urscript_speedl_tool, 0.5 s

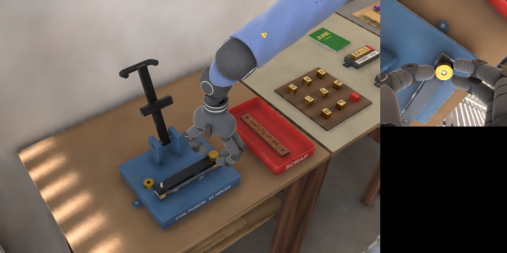R 56 896 780, 0 100 -1, 91 -1 -42, 27, tips 0 -26 158, 15 24 160, -15 24 159. Camera 1779, -1 71 71, 100 1 0

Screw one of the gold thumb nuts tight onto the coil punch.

speedl(in_tool([-0.001, 0.000, -0.001, 0.00, 0.01, -1.87]), a=5)
rq_move(209)
set_thumb([0.000, 0.000, 0.000])
set_index([0.000, 0.000, 0.000])
set_middle([0.000, 0.000, 0.000])
